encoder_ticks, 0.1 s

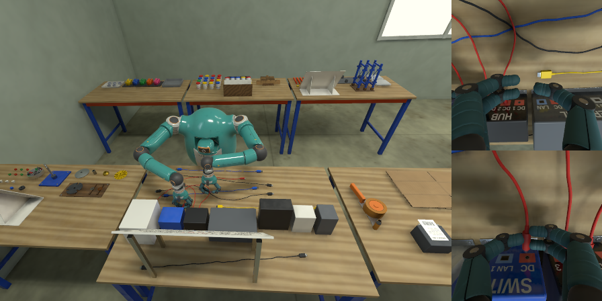R joints 88 46 -76 90 85 -82 -28, 508 -116 895, 4 0 -100, -2 100 0, 5, tips 0 -12 129, 12 11 129, -12 10 130. L joints 93 42 -70 101 88 -90 -18, 450 50 961, 5 0 -100, 10 100 0, 19, tips 0 19 129, 12 -18 131, -12 -18 130. Torso joints 474. Base. Camera 1285 230 1966, -78 -7 -63, -5 100 -4
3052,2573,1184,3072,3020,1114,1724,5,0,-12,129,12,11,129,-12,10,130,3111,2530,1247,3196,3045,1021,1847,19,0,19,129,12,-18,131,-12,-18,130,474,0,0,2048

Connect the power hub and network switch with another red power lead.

3055,2560,1182,3044,3021,1111,1677,0,0,1,120,12,-2,121,-12,-3,122,3111,2530,1247,3196,3045,1021,1847,20,0,19,129,12,-18,131,-12,-18,130,474,0,0,2048
